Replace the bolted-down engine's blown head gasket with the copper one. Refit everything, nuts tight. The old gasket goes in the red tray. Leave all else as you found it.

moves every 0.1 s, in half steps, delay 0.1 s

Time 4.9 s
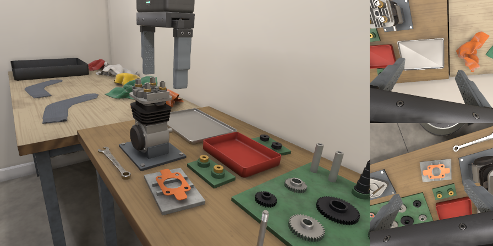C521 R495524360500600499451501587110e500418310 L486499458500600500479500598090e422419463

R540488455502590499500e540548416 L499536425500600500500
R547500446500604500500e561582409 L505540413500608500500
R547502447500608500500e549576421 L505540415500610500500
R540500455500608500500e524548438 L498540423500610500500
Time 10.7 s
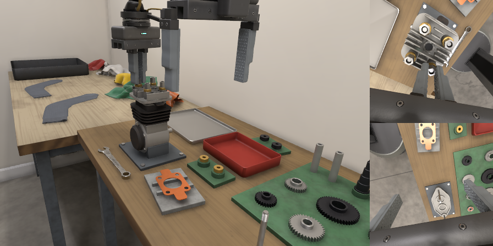C521 R512522341500600500584500554110e506430283 L476538412500600500443500418012e441436452

L500500500500380500500
L500500500500382500500e504518509
L500500500500384500500
L500500500500382500500
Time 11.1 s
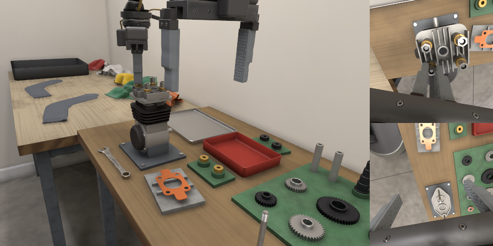C521 R512522341500600500584500554110e506430283 L476538412500600500526500403012e442440455

L500500500500380500500
L500498500500382500500e503516507
L500498500500384500500
L500498500500384500500
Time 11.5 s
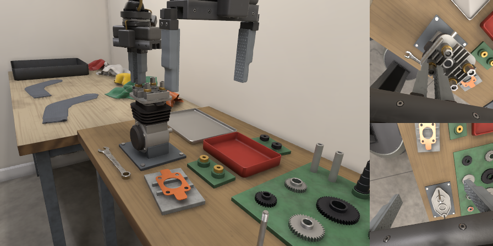C521 R512522341500600500584500554110e506430283 L476538412500600500590500457012e442445457

L500498500500382500500e502512506
L500500500500382500500e499494498
L500500500500382500500
L500500500500382500500e500502500
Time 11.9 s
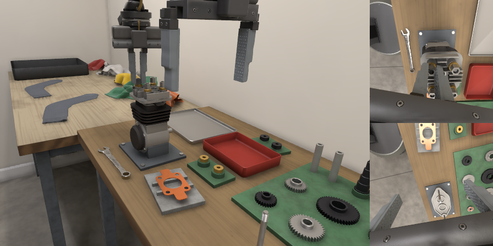C521 R512522341500600500584500554110e506430283 L476538412500600500591500540012e443447458

L500500500500382500500e497494499
L500500500500382500500
L500500500500390500500e500508506
L500500500500430500500
